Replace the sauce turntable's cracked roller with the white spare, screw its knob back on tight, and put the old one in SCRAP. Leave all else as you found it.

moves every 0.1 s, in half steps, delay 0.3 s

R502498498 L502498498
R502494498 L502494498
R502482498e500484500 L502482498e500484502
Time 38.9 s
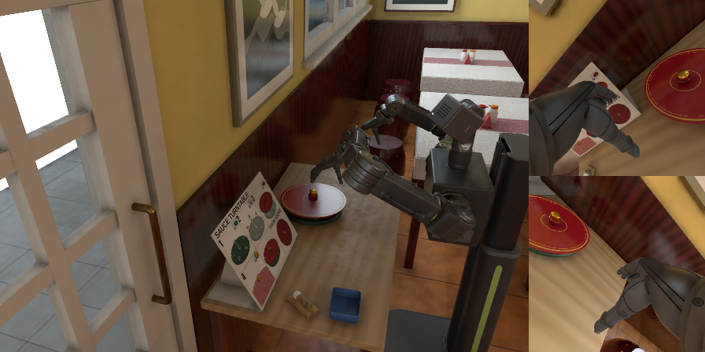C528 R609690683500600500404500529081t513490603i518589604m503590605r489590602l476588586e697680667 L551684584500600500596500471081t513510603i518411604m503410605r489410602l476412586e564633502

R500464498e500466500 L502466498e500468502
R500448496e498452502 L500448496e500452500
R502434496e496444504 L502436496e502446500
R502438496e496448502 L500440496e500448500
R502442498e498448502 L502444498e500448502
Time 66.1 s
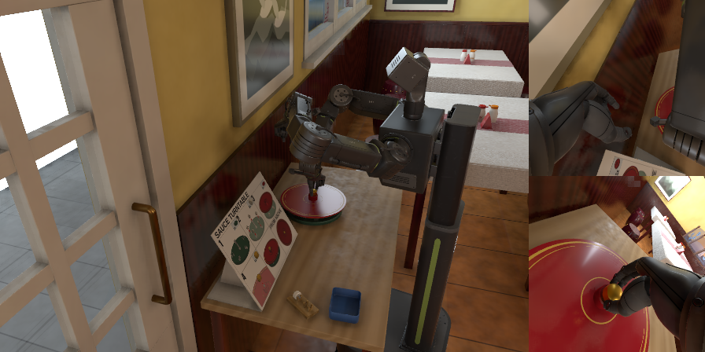C528 R544724633501600500529500596025t513519605i520557605m506557605r492533548l482534544e571629653 L516657614501600500551500414024t513486604i513435605m505464563r492466555l483467550e529616518

R502500500500528500500t500499500i500502500m500502500e498498488
R502500500500568500500t500498500i500502500m500502500e494498469
R504500499500606500500t500497500i500503500m500503500e491500455
R502498500500634500500t500494500i500506500m500506500r500500502l500500501e491504455
R502496500500646500500t500497500r500500503e493506467
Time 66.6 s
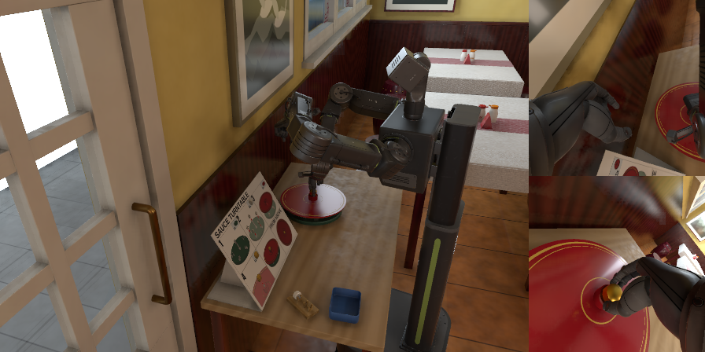C528 R544724634500600500499500600029t513517605i520558606m506559606r492533549l482533544e571630657 L516657614500600500551500414024t513486604i513435605m505464563r492466555l483467550e529616518

R500496498500650502500l500500503e495512487
R500498498500652502500r499501504
R500498500500652500500l500500503e509540574
R502500502498652500500r500501503l501500503e519556617
R503500505498652498500l501499502e535554636
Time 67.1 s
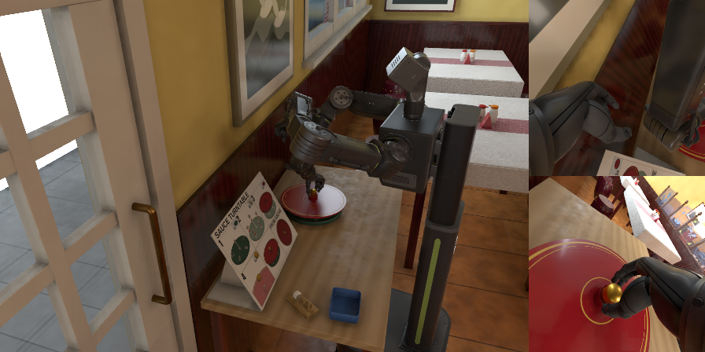C528 R544724633500600500579500561039t513513605i520565606m506565606r492533551l482533546e570630649 L516657614500600500551500414024t513486604i513435605m505464563r492466555l483467550e529616518

R503500505498652498500r500500501l500500501e553552644
R505498503498652498500l500500501e572554649
R505498503500652500500e585546642
R503496504498654500500
R502496502498654500500
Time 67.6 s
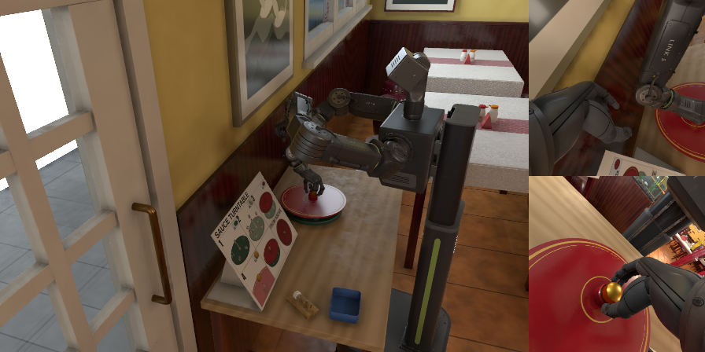C528 R544724633500600500590501456039t513513605i520565606m506566606r492534555l482533550e574639671 L516657614500600500551500414024t513486604i513435605m505464563r492466555l483467550e529616518

R502496500496640503500
R504496499496616503500
R504496499496582503500t499506500i500494500m500494500
R504496499496548501500
R502496500498522500500i500494500m500494500
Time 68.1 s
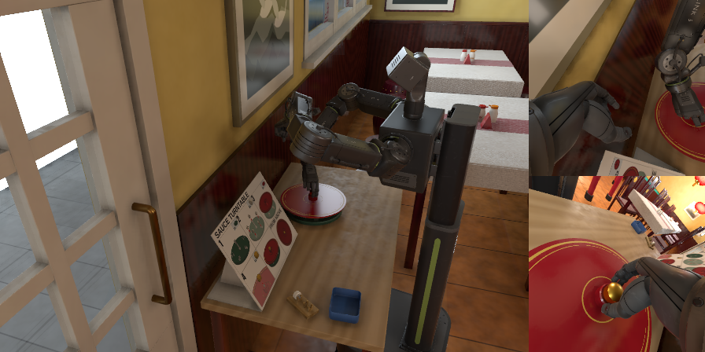C528 R544725633501600502500502400039t513513605i520565606m506566606r491534555l482533550e590639693 L516657614500600500551500414024t513486604i513435605m505464563r492466555l483467550e529616518

Rt500505500i500493500m500494500
Rt501500500i500494500m500494500
Rt500502499i499498499m500498499
Rt501508498i499496498m499497498r500500499l500500499
R504500501t501516496i498493498m499494497r500500497l500500498
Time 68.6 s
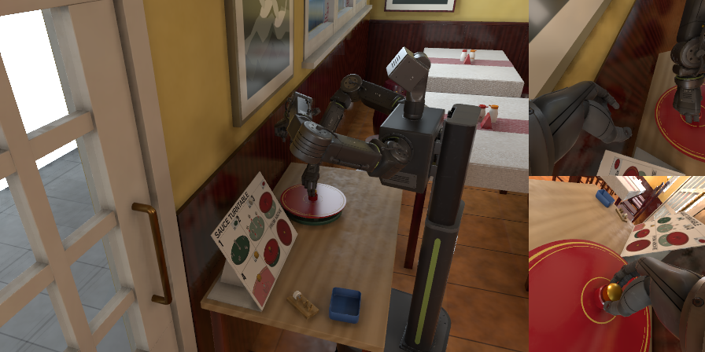C528 R544724633500600500463500407028t512518605i521559606m506559606r491534555l482533550e591631693 L516657614500600500551500414024t513486604i513435605m505464563r492466555l483467550e529616518

R504498501500496500500t502519495i499491498m499492497l501500498
R502498502500476500500t502517496m500492497l501500498
R502498500500448500500t502514497m500493498r500500498l501500498
R502500502500410502500t501511498i499492498m500495498r500500498
R504500501500378500500t501512497m500495498r500500498l500500498
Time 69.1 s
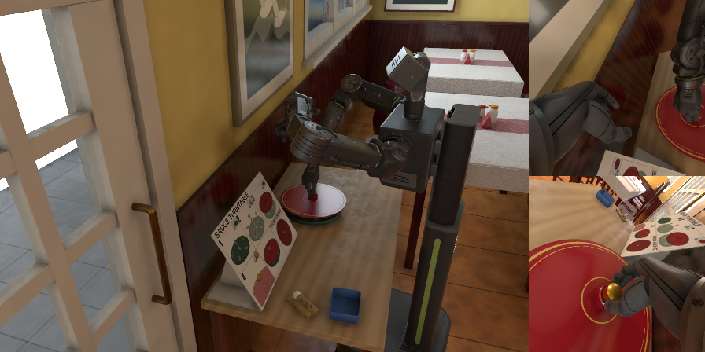C528 R544724633500600500464500407025t512520604i520558606m505558605r492534553l482533548e591631693 L516657614500600500551500414024t513486604i513435605m505464563r492466555l483467550e529616518

R504500501500358500500t501514497i499491498m500494498r500500498l500500498
R502498502500352500500t501516496m500492498r500500498
R502498500500350500500i498490497m500492497r500500498l500501498
R504500499500348498500r500501498e421480377 Le498502502
R504500499500348498500e419428339
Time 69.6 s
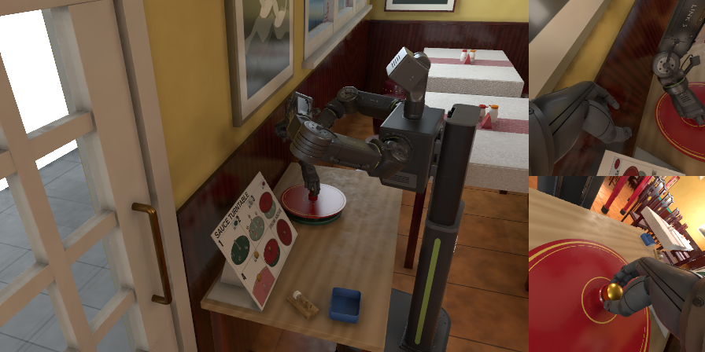C528 R544724633500600501539501408025t512520604i520558606m505558605r492534550l482533545e588644692 L516657614500600500551500414024t513486604i513435605m505464563r492466555l483467550e529616518

R502498500502348500500e433400318
R500498502502348502500e457416335
R501498504504348501500t499518495m500495498r500501499l500501499
R503498504504348501500e492468430
R503498504504348499500e500484478
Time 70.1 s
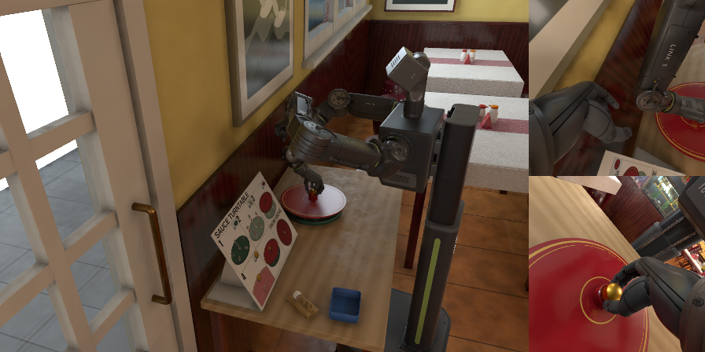C528 R544724633500600498600500495025t514519604i519557605m505556604r492534548l482534544e572638665 L516657614500600500551500414024t513486604i513435605m505464563r492466555l483467550e529616518

R503498504502348500500e504488507
R502498502500352502500e506494531
R502498500500372502500e508498539
R502498500500400502500t500513497i500493499m500495499r500501500e508502541
R502500500500436502500t500504500i500498500m500498500
